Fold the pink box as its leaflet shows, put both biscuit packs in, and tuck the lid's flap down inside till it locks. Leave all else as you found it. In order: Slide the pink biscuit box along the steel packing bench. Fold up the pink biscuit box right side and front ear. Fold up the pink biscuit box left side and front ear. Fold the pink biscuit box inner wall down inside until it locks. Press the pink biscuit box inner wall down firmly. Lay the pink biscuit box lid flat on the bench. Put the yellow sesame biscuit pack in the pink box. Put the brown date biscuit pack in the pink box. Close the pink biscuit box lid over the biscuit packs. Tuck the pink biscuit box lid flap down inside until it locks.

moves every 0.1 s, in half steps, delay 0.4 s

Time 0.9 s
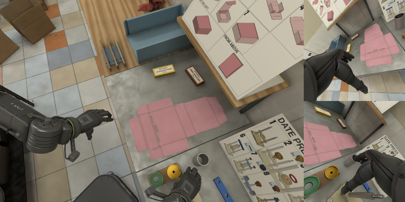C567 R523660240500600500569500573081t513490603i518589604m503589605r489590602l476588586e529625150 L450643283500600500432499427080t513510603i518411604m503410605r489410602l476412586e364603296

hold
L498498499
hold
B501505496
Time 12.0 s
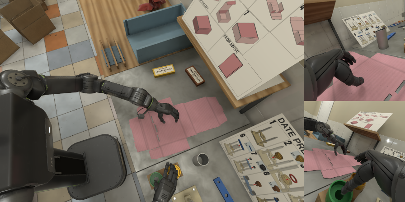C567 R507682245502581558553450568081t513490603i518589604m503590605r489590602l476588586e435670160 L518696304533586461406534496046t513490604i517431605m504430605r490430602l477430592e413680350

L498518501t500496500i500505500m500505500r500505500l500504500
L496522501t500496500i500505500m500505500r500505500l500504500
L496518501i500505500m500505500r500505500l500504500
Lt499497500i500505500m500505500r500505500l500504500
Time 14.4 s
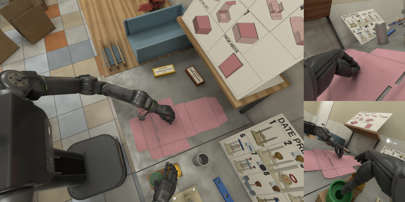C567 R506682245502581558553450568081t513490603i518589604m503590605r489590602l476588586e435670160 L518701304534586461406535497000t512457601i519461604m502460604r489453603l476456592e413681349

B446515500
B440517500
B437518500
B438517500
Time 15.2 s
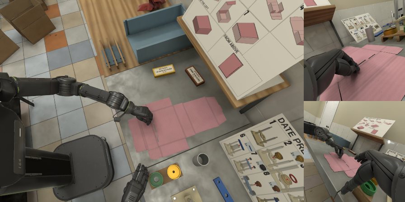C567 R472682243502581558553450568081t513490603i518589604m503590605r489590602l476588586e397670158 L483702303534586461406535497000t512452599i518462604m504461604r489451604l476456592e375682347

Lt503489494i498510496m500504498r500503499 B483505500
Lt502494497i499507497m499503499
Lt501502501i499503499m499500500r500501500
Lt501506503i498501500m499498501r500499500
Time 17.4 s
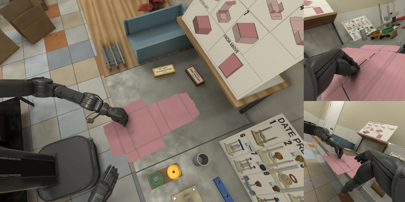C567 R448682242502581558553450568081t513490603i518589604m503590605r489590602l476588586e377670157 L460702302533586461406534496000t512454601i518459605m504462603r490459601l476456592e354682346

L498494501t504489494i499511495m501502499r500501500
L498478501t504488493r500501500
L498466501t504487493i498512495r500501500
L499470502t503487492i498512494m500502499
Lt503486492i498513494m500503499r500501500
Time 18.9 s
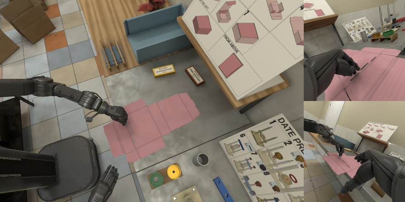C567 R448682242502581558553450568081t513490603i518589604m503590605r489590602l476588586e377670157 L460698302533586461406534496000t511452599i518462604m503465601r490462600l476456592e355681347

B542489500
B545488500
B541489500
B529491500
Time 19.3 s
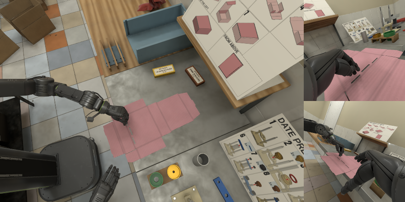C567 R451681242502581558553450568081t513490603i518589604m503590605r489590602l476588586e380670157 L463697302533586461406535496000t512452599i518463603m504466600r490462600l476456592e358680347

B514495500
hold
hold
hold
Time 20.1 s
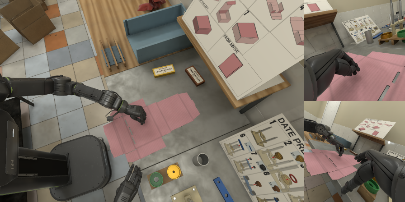C567 R471682243502581558553450568081t513490603i518589604m503590605r489590602l476588586e401670158 L483697302533586461406535496000t512452599i518464603m504467601r490462600l476456592e379681348

hold
hold
hold
L501506504500486500500
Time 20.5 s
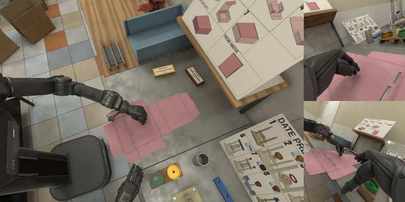C567 R472682243502581558553450568081t513490603i518589604m503590605r489590602l476588586e401670158 L484697302533586461406534496000t512452599i518464603m504467601r490462600l476456592e379681348

L504512507500476500500
L503520505500474500500
L503522503499482498500
L501518502
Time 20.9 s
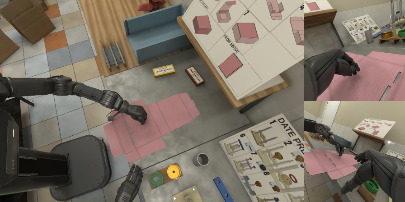C567 R473682243502581558553450568081t513490603i518589604m503590605r489590602l476588586e401670158 L484698303533586461406534496000t512452599i518464603m504467601r490462600l476456592e379681348

L499510502
hold
hold
L498502501
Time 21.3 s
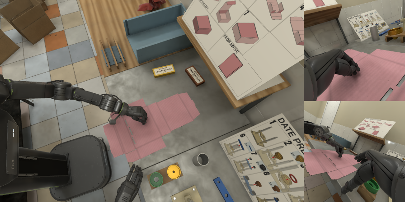C567 R472682243502581558553450568081t513490603i518589604m503590605r489590602l476588586e401670158 L485701303538586465407534484000t512452599i518464603m504467601r490462600l476456592e378684343

L498504501
hold
L498504501
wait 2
B496501500
B484504500
B468508500
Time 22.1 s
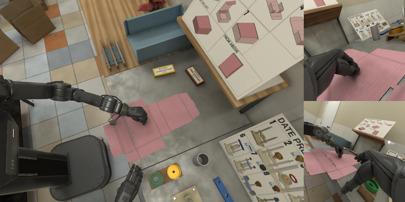C567 R472682243502581558553450568081t513490603i518589604m503590605r489590602l476588586e401670158 L485701304538586466408535484000t512452599i518464603m504467601r490462599l476456592e377685342

Lr501502499 B455511501
B451512501
B455511500
B468508500
B485504500
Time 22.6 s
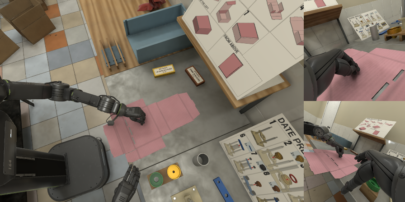C567 R465683242501581558553450568081t513490603i518589604m503590605r489590602l476588586e390670157 L478701303538586466408535484000t512452599i518464603m504467601r489457602l476456592e366685341

hold
hold
hold
Lr499495503
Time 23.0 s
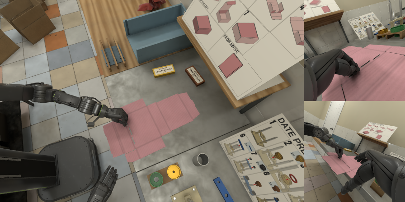C567 R446681241502581558553450568081t513490603i518589604m503590605r489590602l476588586e376670157 L459701302539586466408535483000t512452599i518464603m504467601r490460600l476456592e352685340

hold
hold
hold
L498482501
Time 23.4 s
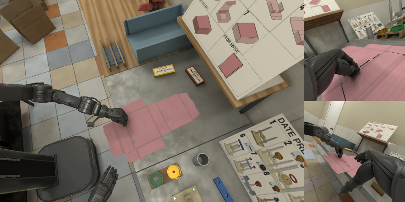C567 R448682241501581558553450568081t513490603i518589604m503590605r489590602l476588586e376670157 L461702302538586466408534483000t512452599i518464603m504467601r491465597l476456592e352685340

L498468501
L498466501
hold
hold
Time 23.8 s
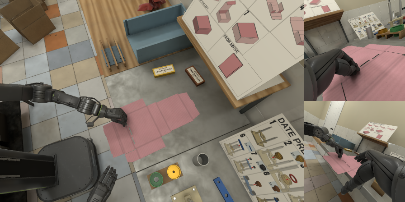C567 R447682241502581558553450568081t513490603i518589604m503590605r489590602l476588586e376670156 L460702302538586466408535483000t512452599i518464603m504467601r491463598l476456592e352685340

hold
hold
B501500500
B508498500
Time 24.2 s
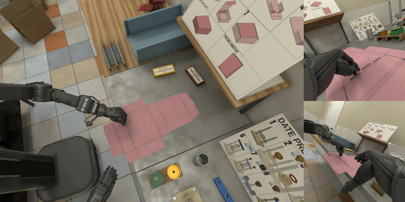C567 R447682241502581558553450568081t513490603i518589604m503590605r489590602l476588586e376670156 L460698302538586465408535484000t512452599i518464603m504467601r490460600l476456592e353684340

B521494500
B535490500
B543488500
B543488500
B536489500
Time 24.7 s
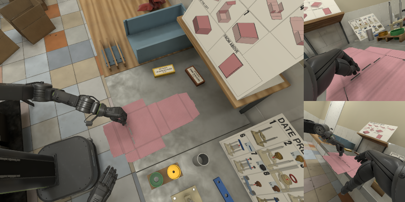C567 R448682241502581558553450568081t513490603i518589604m503590605r489590602l476588586e380670157 L461697302539586465408535484000t512452599i518464603m504467601r490460600l476456592e357684341

L490492501 B524493500
hold
hold
hold
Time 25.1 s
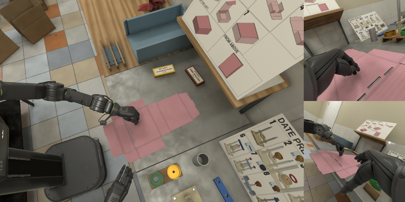C567 R465683242501581558553450568081t513490603i518589604m503590605r489590602l476588586e394670157 L478698303538586465407534483000t512452599i518464603m504467601r490460600l476456592e370684341

hold
hold
hold
hold
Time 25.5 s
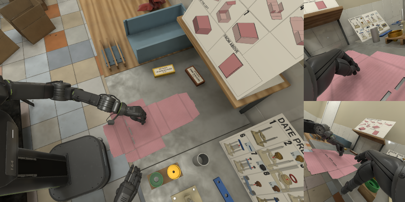C567 R471682242502581558553450569081t513490603i518589604m503590605r489590602l476588586e399670157 L483697303538586465408535484000t512452599i518464603m504467601r490460600l476456592e376684342

hold
hold
hold
L503508503
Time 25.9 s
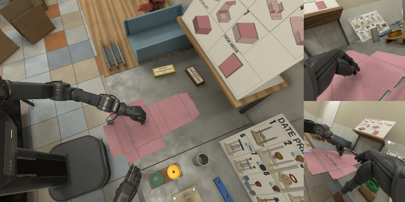C567 R471682242502581558553450568081t513490603i518589604m503590605r489590602l476588586e400670158 L484698303538586465408534484000t512452599i518464603m504467601r490460600l476456592e376684342

L508518506
L506524507
L503522503
L498514501
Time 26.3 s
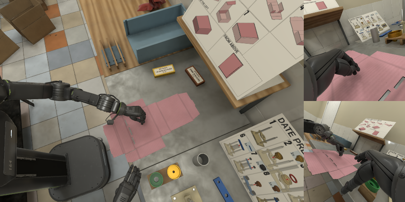C567 R471682242502581558553450568081t513490603i518589604m503590605r489590602l476588586e400670158 L484697303538586465408535484000t512452599i518464603m504467601r490460600l476456592e376684342

hold
L498502501
hold
hold
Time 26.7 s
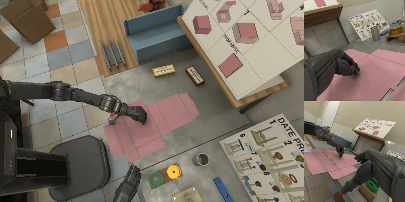C567 R471682242502581558553450568081t513490603i518589604m503590605r489590602l476588586e400670158 L485701304538586465408534483000t512452599i518464603m504467601r490460600l476456592e377684341

hold
L498502501
L498504501
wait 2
B499500500
B491502500
B476506500
B461510499
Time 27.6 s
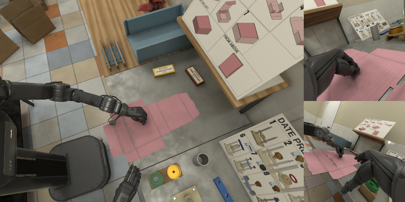C567 R471682242502581558553450568081t513490603i518589604m503590605r489590602l476588586e400670158 L485702304538586466408535484000t512452599i518464603m504467601r490460600l476456592e377684341

Lr501503499 B452512499
B453511500
L500504500499500502500r500503499 B462509500
B477506500
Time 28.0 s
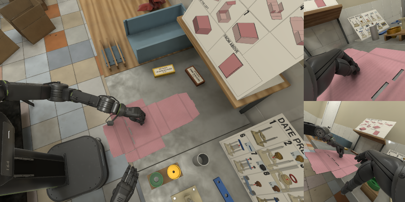C567 R466683242501581558553450568081t513490603i518589604m503590605r489590602l476588586e395670157 L480702303538586466408535484000t512452599i518464603m504467601r489454602l476456592e372684341

hold
Lr500501500
hold
Lt504483489i498512494m500500501
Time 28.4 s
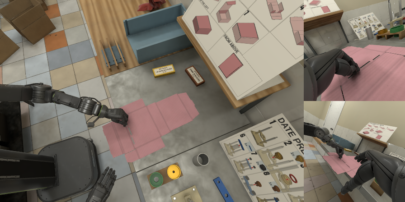C567 R445682240502581558553450568081t513490603i518589604m503590605r489590602l476588586e375670156 L459702301538586466408535484000t512452599i518464603m504467601r490458600l476456592e352684339

Lt503488492i498509495m500498501
Lt503493496i499506497m499497502r500498502
Lt501504502i499500500m499494504r500497502
Lt501503502
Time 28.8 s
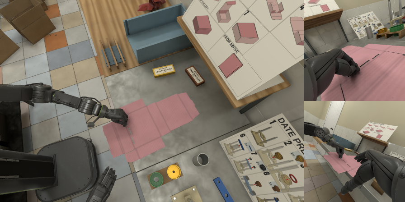C567 R446682240502581558553450568081t513490603i518589604m503590605r489590602l476588586e375670156 L460702301537586466407534484000t512452599i518464603m504467600r490461599l476456592e352684339

Lt501509504i498498501m499494504
Lt501505502i499502499
Lt501506503
hold
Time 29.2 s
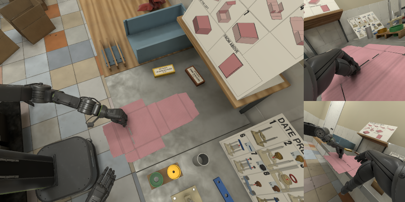C567 R446682240502581558553450568081t513490603i518589604m503590605r489590602l476588586e375670156 L460702301538586466407534484000t512452600i519460605m504466601r490460600l476456592e352684339

L498496501t502505502
L498482501
L498468501t501506502
L499468502t502504502i499503499m500494503
Lt502503501
Lt502501501i499504499m500494503
Lt502500500m500495503r500501500
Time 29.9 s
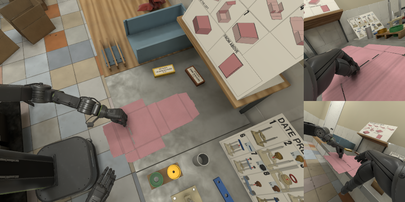C567 R446682240502581558553450568081t513490603i518589604m503590605r489590602l476588586e375670156 L460701301537586465407534484000t512453600i518460604m504466601r490458602l476456592e352684339

L498498501t502499500i499505498
Lt502502501i499504498m499494504
Lt502501501
hold
hold
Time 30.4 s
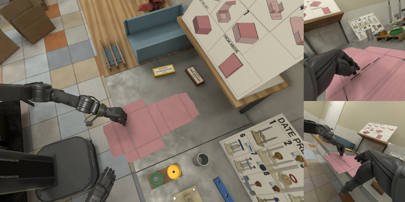C567 R446682240502581558553450568081t513490603i518589604m503590605r489590602l476588586e375670155 L460698301537586465407534484000t512453600i518460605m504467600r490458602l476456592e353683339

Lt502502501 B501500500
B508498500
B522494500
Lt502500500i499505498m500494504 B535490500
Lt503499500r500501500 B543489500
Lt503497499i499506497m500495503 B543489501
L496498501t503495498i498507497r500501499 B536491501
